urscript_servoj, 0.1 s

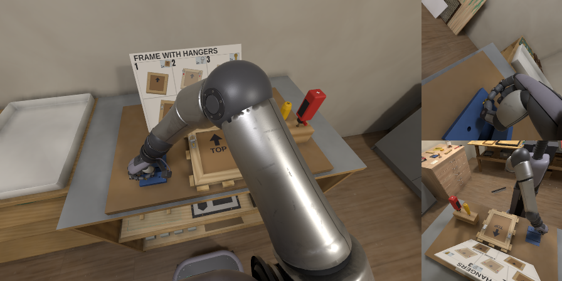R joints 129 -12 29 96 48 -25 -107, 421 151 43, -1 0 -100, 0 100 0, 0, tips 15 29 90, 16 46 92, 5 36 58, -8 34 52. Torso joints 762. Base. Head -12 52. Camera 124 -16 578, 60 -13 -79, -21 -98 0
servoj([2.2568, -0.2142, 0.5076, 1.6673, 0.8354, -0.4338, -1.8621])
rq_move(255)
set_thumb([0.015, 0.029, 0.090])
set_index([0.016, 0.046, 0.092])
set_middle([0.005, 0.036, 0.058])
set_ring([-0.008, 0.034, 0.052])
set_torso([0.762])
set_base([0.000, 0.000, 0.0000])
set_head([-0.2084, 0.9060])

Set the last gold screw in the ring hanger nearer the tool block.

rq_move(254)
set_thumb([0.015, 0.033, 0.089])
set_index([0.016, 0.043, 0.090])
set_middle([0.005, 0.036, 0.057])
set_ring([-0.008, 0.034, 0.051])
set_base([0.000, 0.000, 0.0001])
